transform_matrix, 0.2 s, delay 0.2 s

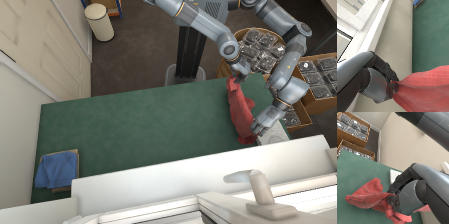R 439 192 251, 2 0 -100, 20 98 0, 0, tips 17 44 121, 24 56 124, 6 54 124, -13 51 121. L 699 270 236, 25 7 -97, -70 70 -13, 0, tips 18 -44 121, 25 -58 124, 6 -56 124, -13 -52 121. Base. Camera 952 -111 974, -38 -2 -93, -8 100 1
right matrix: -0.981 0.195 0.020 0.439 0.195 0.981 -0.001 0.192 -0.020 0.003 -1.000 0.251; gripper: 0.000; thumb: 0.017 0.044 0.121; index: 0.024 0.056 0.124; middle: 0.006 0.054 0.124; ring: -0.013 0.051 0.121
left matrix: -0.667 -0.702 0.248 0.699 -0.712 0.699 0.065 0.270 -0.219 -0.133 -0.967 0.236; gripper: 0.000; thumb: 0.018 -0.044 0.121; index: 0.025 -0.058 0.124; middle: 0.006 -0.056 0.124; ring: -0.013 -0.052 0.121
base: 0.000 0.000 0.000

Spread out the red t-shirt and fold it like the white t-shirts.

right matrix: -0.986 0.170 0.001 0.448 0.170 0.985 -0.012 0.154 -0.003 -0.012 -1.000 0.222; thumb: 0.022 0.071 0.106; index: 0.022 0.037 0.116; middle: 0.006 0.046 0.119
left matrix: -0.686 -0.694 0.218 0.708 -0.701 0.711 0.055 0.236 -0.194 -0.115 -0.974 0.209; thumb: 0.022 -0.071 0.106; index: 0.023 -0.038 0.115; middle: 0.006 -0.047 0.119
